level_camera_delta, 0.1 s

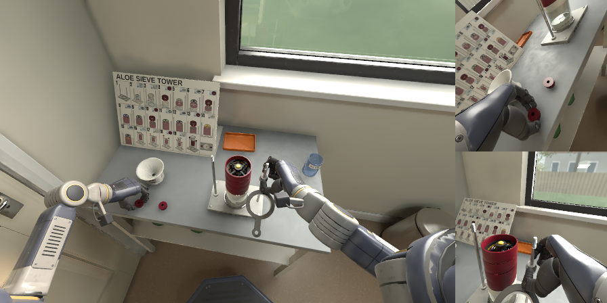R 102 512 309, -52 78 35, 17 -31 94, 9, tips 18 30 107, 18 64 108, 6 43 74, -10 40 66, -21 39 60. L -312 667 298, 0 100 0, -65 0 -76, 26, tips 15 -25 124, 24 -66 125, 6 -66 126, -10 -43 56, -22 -42 51. Base. Head -5 52. Camera 683, 0 78 62, 100 0 0

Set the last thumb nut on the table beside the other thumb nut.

R500500500500500500497t500500500i500495500m500500500r500500501l500500500 L500494500500500500506t500504500i500496500m500496500r500500500l501501501 B500500500
